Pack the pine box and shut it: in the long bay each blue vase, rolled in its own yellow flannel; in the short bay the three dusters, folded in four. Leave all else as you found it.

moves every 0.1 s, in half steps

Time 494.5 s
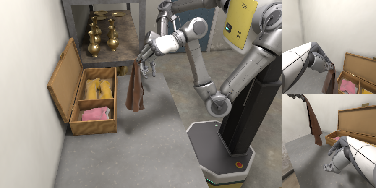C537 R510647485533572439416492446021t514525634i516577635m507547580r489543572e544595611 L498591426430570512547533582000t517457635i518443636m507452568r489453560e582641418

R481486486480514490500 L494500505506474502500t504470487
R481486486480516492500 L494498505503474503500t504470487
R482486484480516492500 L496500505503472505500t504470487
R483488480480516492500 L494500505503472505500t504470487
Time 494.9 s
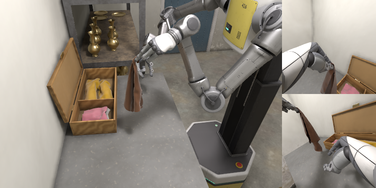C537 R505643481530560426410491456021t514525634i516577635m507547580r489543572e548606610 L496591426426568500529532590000t517457635i518443636m507452568r489453560e578641425

R481490480477516493500 L494500505503472503500t504470487
R479490479477516493500 L494500505505472504500t504470487
R478488477479518494500 L494500505505472504500t504470487e481488521
R478488475479518494500 L494500505503474503500t504470487
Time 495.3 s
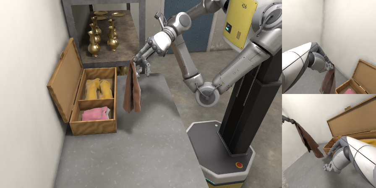C537 R500641476524545414405491469021t514525634i516577635m507547580r489543572e555620604 L494591427426566486509529595000t517457635i518443636m507452568r489453560e574639431

R479490473479516494500 L495500503503474503500t504470487
R478490470480516492500 L495500503505472506500t504470487
R476490470478518491500 L494500505505472506500t504470487
R476490470477518493500 L492498506503474503500t504470487
